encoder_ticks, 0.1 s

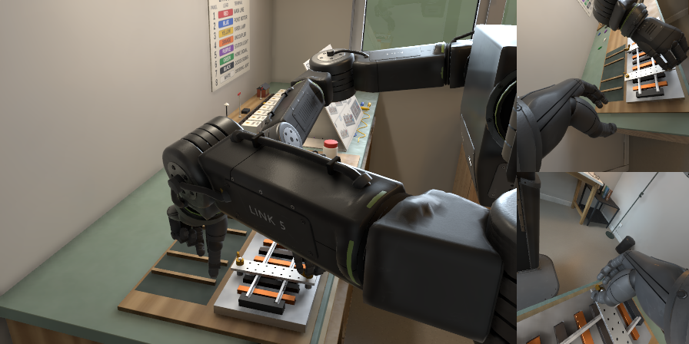R joints 83 5 -102 90 117 -57 -52, 340 127 75, -11 -9 -99, -60 80 0, 20, tips 12 23 105, 17 56 105, 3 56 105, -11 57 102, -23 58 92. L joints 90 82 -92 113 106 -55 -29, 453 301 173, 0 0 -100, -58 82 0, 36, tips 12 -15 105, 20 -63 105, 6 -64 105, -9 -34 55, -18 -33 50. Torso joints 750. Base. Camera 248 750 514, 27 -87 -41, -96 -30 0
2990,2109,890,3068,3381,1398,1456,20,12,23,105,17,56,105,3,56,105,-11,57,102,-23,58,92,3075,2984,1003,3337,3258,1419,1714,36,12,-15,105,20,-63,105,6,-64,105,-9,-34,55,-18,-33,50,750,0,0,2048

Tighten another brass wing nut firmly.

2976,2106,884,3060,3372,1404,1448,20,12,23,105,18,56,105,3,56,105,-11,57,103,-23,58,92,3075,2984,1003,3337,3258,1419,1714,36,11,-16,104,20,-64,105,6,-64,105,-9,-34,55,-18,-33,50,750,0,0,2048
